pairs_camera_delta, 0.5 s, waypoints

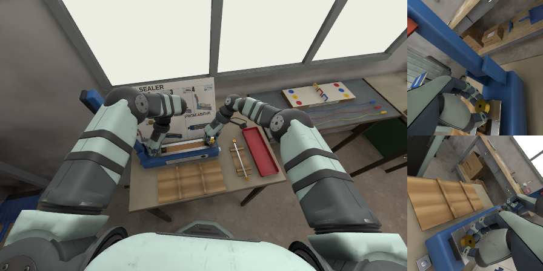R 40 21 762, -1 55 84, -85 43 -29, 17, tips 13 25 104, 20 54 105, 5 54 105, -8 35 47. L -207 62 736, -1 54 84, 52 -71 47, 17, tips 11 -25 104, 20 -55 105, 5 -55 105, -9 -35 47. Base. Head 4 57. Camera 757, 0 -54 -84

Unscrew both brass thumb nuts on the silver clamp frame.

R: position x=+1 y=+0 z=+0 rotation rx=+0.0 ry=-1.6 rz=-2.9 grip=-15 thumb thumb_x=-1 thumb_y=+9 thumb_z=-2 index index_x=-1 index_y=-5 index_z=-2 middle middle_x=+0 middle_y=-6 middle_z=-2 ring ring_x=+0 ring_y=+1 ring_z=+0 | L: position x=-2 y=-1 z=+1 rotation rx=+0.0 ry=-2.0 rz=-3.0 grip=-15 thumb thumb_x=+4 thumb_y=-9 thumb_z=-2 index index_x=-1 index_y=+6 index_z=-1 middle middle_x=-1 middle_y=+5 middle_z=-1 ring ring_x=+0 ring_y=-1 ring_z=+0 | base forward=+0 left=+0 turn_left=+0.0
